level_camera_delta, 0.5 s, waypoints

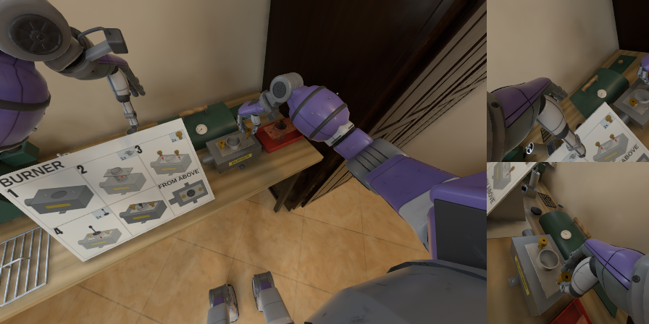R 19 456 457, 1 100 0, -89 0 47, 17, tips 15 29 124, 25 61 126, 7 61 125, -11 44 56. L -247 247 325, 0 100 0, 25 0 -97, 96, tips 15 12 123, 21 -106 124, 4 -106 125, -13 -107 122. Base. Head -14 56. Camera 580, 0 83 56, 100 0 0

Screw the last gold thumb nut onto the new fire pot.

R496505503499501500485t502514496i498490496m500495498r500500500 L501500500 B500500500
